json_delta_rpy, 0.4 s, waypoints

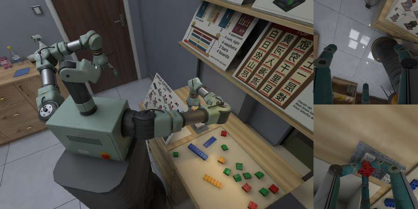R 475 -406 61, 0 1 -100, -80 -60 -1, 28, tips 0 -19 145, 20 11 146, -21 11 146. L 483 181 336, 0 0 -100, 0 -100 0, 142, tips 0 82 147, 71 -41 147, -71 -41 147. Base. Camera -359 -390 944, 69 20 -70, 20 -98 -8

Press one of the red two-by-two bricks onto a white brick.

{"right": {"position": {"x": 2.1, "y": 3.3, "z": -7.1}, "rotation": {"roll": 0.0, "pitch": -0.1, "yaw": 0.1}, "grip": 0.09, "thumb": {"thumb_x": 0.0, "thumb_y": 18.0, "thumb_z": -9.0}, "index": {"index_x": -31.0, "index_y": -13.0, "index_z": -19.0}, "middle": {"middle_x": 31.0, "middle_y": -13.0, "middle_z": -19.0}}, "left": {"position": {"x": -0.5, "y": -0.4, "z": 0.3}, "rotation": {"roll": -0.1, "pitch": -0.1, "yaw": 0.0}}, "base": {"forward": 0.1, "left": 0.1, "turn_left": 0.0}}
